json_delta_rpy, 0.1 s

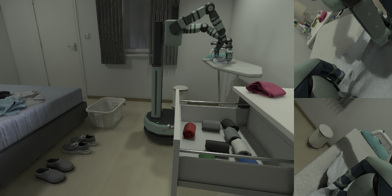R 476 -10 940, 0 1 -100, -1 100 1, 0, tips 13 27 104, 18 38 104, 6 39 105, -11 38 102. L 589 -21 907, 0 -1 -100, -2 100 -1, 27, tips 13 -19 104, 17 -60 105, 3 -58 106, -10 -59 102. Base. Camera 87 -1791 1066, -16 93 -32, 99 17 0

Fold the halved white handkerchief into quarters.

{"left": {"grip": 0.25, "thumb": {"thumb_x": 0.1, "thumb_y": -1.9, "thumb_z": 0.0}, "index": {"index_x": 0.0, "index_y": 2.0, "index_z": 0.0}, "middle": {"middle_x": 0.0, "middle_y": 2.2, "middle_z": 0.0}, "ring": {"ring_x": 0.0, "ring_y": 1.7, "ring_z": 0.0}}}
